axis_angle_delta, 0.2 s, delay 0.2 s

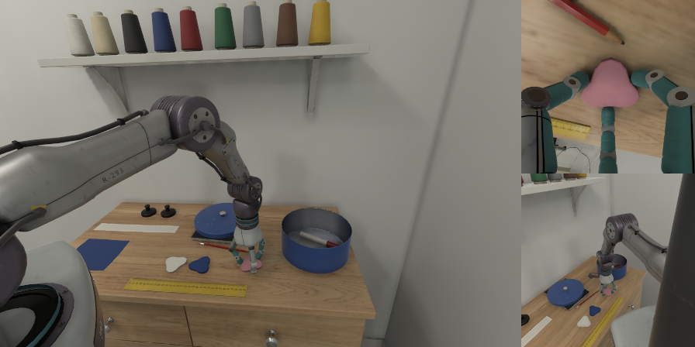R 474 117 12, 0 0 -100, 60 -80 0, 46, tips 0 -28 123, 28 16 123, -25 15 123. Camera 184 -310 494, 57 72 -39, 77 -63 -3

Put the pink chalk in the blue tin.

position: 0.1 -0.1 0.4; rotation: 0.00 -0.73 -0.69 0.8; gripper: 3.0; thumb: 0.0 0.5 -0.2; index: -0.5 -0.3 -0.2; middle: 0.5 -0.3 -0.2
